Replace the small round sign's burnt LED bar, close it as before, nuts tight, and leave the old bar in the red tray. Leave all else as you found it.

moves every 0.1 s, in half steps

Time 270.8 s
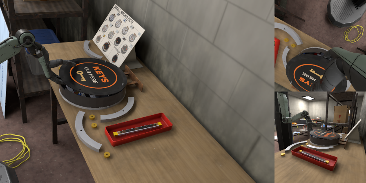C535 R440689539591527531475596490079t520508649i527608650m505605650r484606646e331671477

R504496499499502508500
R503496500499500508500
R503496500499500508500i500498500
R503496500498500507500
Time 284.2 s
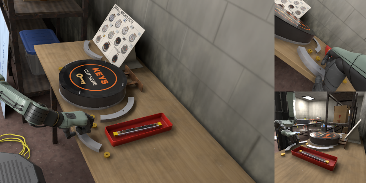C535 R466721471526596514583471547027t522525629i522588630m507552589r486548579e358671494

Rt500504500i500497500
Rt501505500i501495500
hold
Rt500503500i500495501
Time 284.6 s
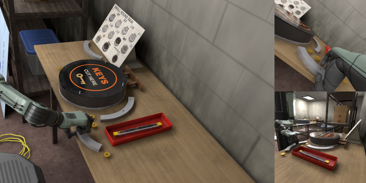C535 R466721471526596514583471547020t522529629i523583630m507552589r486548579e358671494

Ri500495501
Rt500502500i501495500
Rt500502500i501494500
Rt500503500i501494500
Rt500499499i500499499
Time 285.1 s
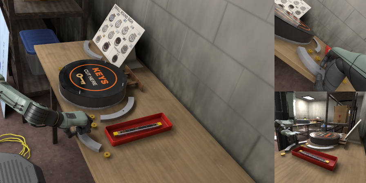C535 R466721471526596514583471547014t522531629i524577632m507552589r486548579e358671494

Rt500503498i500496497m500500499r500501499
Rt501507497i501492496m501500496r500500497
Rt501510496i502490495r500500496
R499494502i502489495m500500496
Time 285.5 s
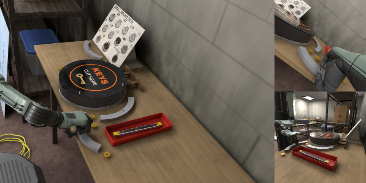C535 R466721471526596514583471547014t523532629i523578631m508552586r486548577e358671494

R499484502t500510496i502487494m500500496r500500497
R500470500m500500496r500500497
R501454498m500500496r500501497
R500450500m500500496r500501497
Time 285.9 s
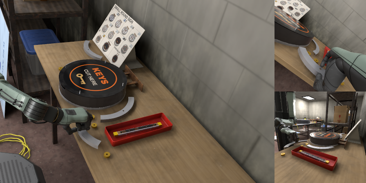C535 R466717471526596514583471547014t523532629i523578631m508553581r486548573e358671494

R500458500
R500474500m500501497r500501497
R500488500
hold
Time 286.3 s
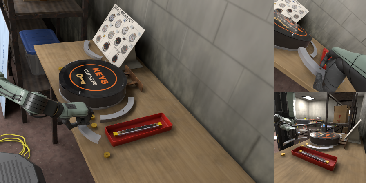C535 R466709471526596514583471547014t523532630i523578631m508553577r486550569e358671494

Rm500501499r500502498
hold
hold
R502486501
R499468504500498500500
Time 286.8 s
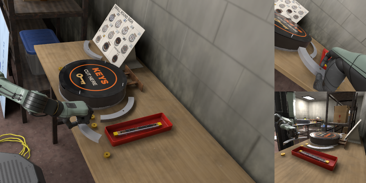C535 R466707472526596514583471547015t523532630i523578631m508554576r486552567e358671494

R495448521500488500500
R493438543501478503500
R490454565499466504500
R487476583499456504500
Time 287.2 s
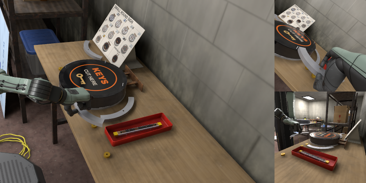C535 R464697480522596517576472559015t523532630i523578631m508554576r486552567e361671492

R486492592501452503500
R485498594502450504500
R485500594502450504500
R485500594501452506500
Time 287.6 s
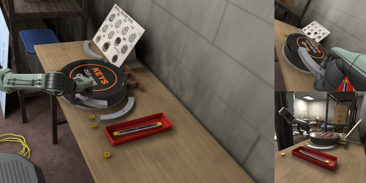C535 R461696501512597523550474583015t523532630i523578631m508554576r486552567e366671491

R486500592501452506500
R487504588502454504500
R491518557503470502500
R495530525502486501500
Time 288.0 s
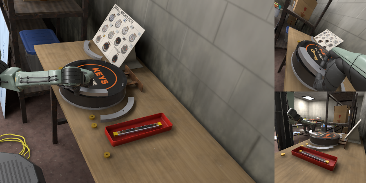C535 R457699518501597525523476594015t523532630i523578631m508554576r486552567e372670490

R497522508
hold
hold
hold
hold
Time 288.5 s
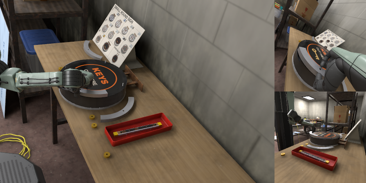C535 R457700519501597525522475594015t523532630i523578631m508554576r486552567e372670490

R499504502
R499510502
R499514502
R499514502
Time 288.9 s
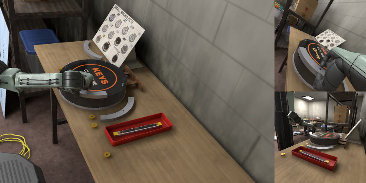C535 R457703519501597525522475594015t523532630i523578631m508554576r486552567e372670491

R500516500t499511495
R500516500
R500510500
hold
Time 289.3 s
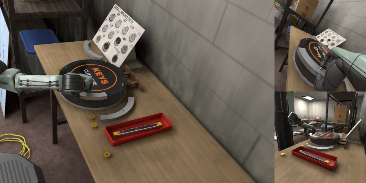C535 R457706519501597525522475594015t522532629i523578631m508554576r486552567e371670491

hold
Rt500508496i502491496
Rt500503499i501497499
Rt500499500i500501500
hold
Rt500498500
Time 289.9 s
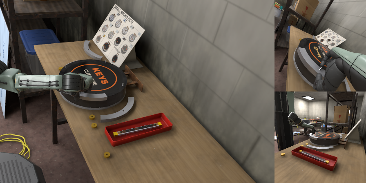C535 R457706519501597525522475594016t522532629i523578631m508554576r486552567e371670491

Rt500497500i499504500m500499504r500498504
Rt500494499i499507499m500499507r500499506
Rt500493500i499509499m500500507r500499506
Rt500496500m500500507r500499507
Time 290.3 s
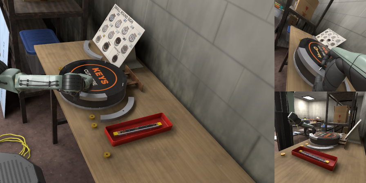C535 R457706519501597525522475594027t522524629i522587630m508554583r486550574e371670491

Ri500503500m500499506
Rm500499505r500499504
Rr500499502
R500498500r500499502
R500484500
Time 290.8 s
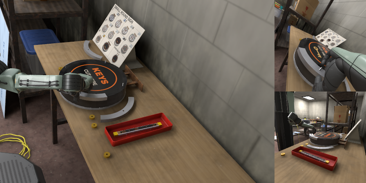C535 R457705519501597525522475594027t522524629i522588630m508553589r486548579e371670491

R503466499500502500500
R511450498499512502500
R523446498498524506500
R536464497496538509500
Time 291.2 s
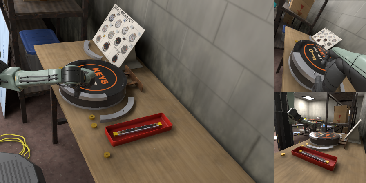C535 R460696519502597524531477592027t522524629i522588630m508553589r486548580e372670490

R544488496496546509500
R547500495496550509500
R548502494494552508500
R547502495494552508500
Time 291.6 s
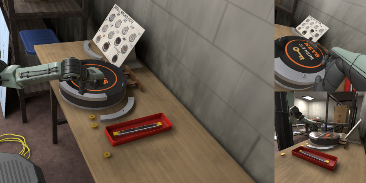C535 R469694518502598520560483578027t522524629i522588630m508553589r486548580e372670491

R547500495494550508500
R548500494494550508500
R549500495494552508500
R549502495494552508500
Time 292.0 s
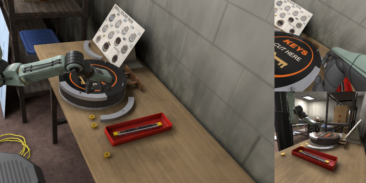C535 R479694516501599516586491550027t522524629i522588630m508553589r486548580e374670492

R547502495494552508500
R547500495494550508500
R549500495493550510500
R549502495493550510500
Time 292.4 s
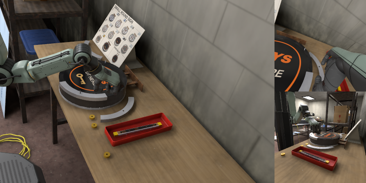C535 R491694515499599512600500509027t522524629i522588630m508553589r486548580e382668494

R549504495494550508500
R549508495494552508500
R548512494493552510500
R548520494493550510500
